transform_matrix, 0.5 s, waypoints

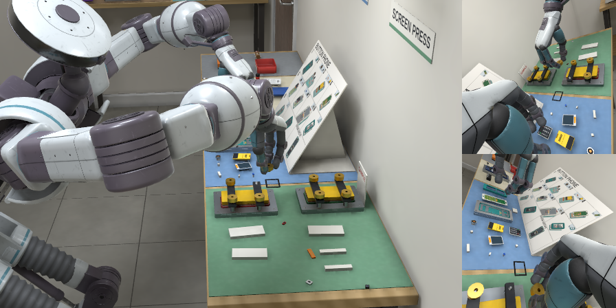R 654 -34 113, 1 -1 -100, 52 86 0, 17, tips 22 38 153, 33 75 155, 9 75 154. L 570 240 162, -1 0 -100, -74 67 1, 30, tips 22 -33 153, 34 -83 155, 9 -83 154. Camera 593 -1417 838, -2 89 -45, 100 1 -2
right matrix: -0.855 0.518 0.013 0.654 0.518 0.855 -0.010 -0.034 -0.016 -0.002 -1.000 0.113; gripper: 0.017; thumb: 0.022 0.038 0.153; index: 0.033 0.075 0.155; middle: 0.009 0.075 0.154
left matrix: -0.669 -0.743 -0.013 0.570 -0.743 0.669 0.002 0.240 0.007 0.011 -1.000 0.162; gripper: 0.030; thumb: 0.022 -0.033 0.153; index: 0.034 -0.083 0.155; middle: 0.009 -0.083 0.154

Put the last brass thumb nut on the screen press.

right matrix: -0.835 0.550 0.002 0.625 0.550 0.835 -0.006 -0.008 -0.004 -0.004 -1.000 0.071; gripper: 0.002; thumb: 0.022 0.046 0.151; index: 0.033 0.071 0.153; middle: 0.009 0.070 0.153
left matrix: -0.669 -0.743 -0.012 0.570 -0.743 0.669 0.002 0.240 0.006 0.010 -1.000 0.162; index: 0.034 -0.084 0.154; middle: 0.009 -0.083 0.155
